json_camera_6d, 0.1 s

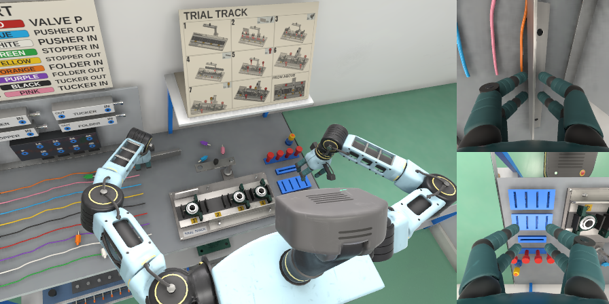R 290 74 1148, -15 52 84, -94 19 -28, 39, tips 18 -28 131, 19 27 131, -19 28 131, -19 -28 131. L -331 27 1200, -22 29 93, -28 -93 22, 15, tips 19 16 131, 19 -16 131, -19 -16 131, -19 16 131. Base. Camera 1107, 15 -52 -84
{"right": {"position": [0.290, 0.074, 1.148], "rotation": [0.312, 0.830, -0.462, -0.939, 0.194, -0.285], "gripper": 0.039, "thumb": [0.018, -0.028, 0.131], "index": [0.019, 0.027, 0.131], "middle": [-0.019, 0.028, 0.131], "ring": [-0.019, -0.028, 0.131]}, "left": {"position": [-0.331, 0.027, 1.200], "rotation": [-0.933, 0.214, -0.291, -0.283, -0.934, 0.219], "gripper": 0.015, "thumb": [0.019, 0.016, 0.131], "index": [0.019, -0.016, 0.131], "middle": [-0.019, -0.016, 0.131], "ring": [-0.019, 0.016, 0.131]}, "base": [0.000, 0.000, 0.000]}

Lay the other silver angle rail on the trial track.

{"right": {"position": [0.290, 0.074, 1.148], "rotation": [0.312, 0.830, -0.462, -0.939, 0.194, -0.285], "gripper": 0.039, "thumb": [0.018, -0.028, 0.131], "index": [0.019, 0.028, 0.131], "middle": [-0.019, 0.028, 0.131], "ring": [-0.019, -0.028, 0.131]}, "left": {"position": [-0.331, 0.026, 1.200], "rotation": [-0.933, 0.214, -0.291, -0.283, -0.934, 0.219], "gripper": 0.006, "thumb": [0.019, 0.011, 0.131], "index": [0.019, -0.012, 0.131], "middle": [-0.019, -0.012, 0.131], "ring": [-0.019, 0.011, 0.131]}, "base": [0.000, 0.000, 0.000]}
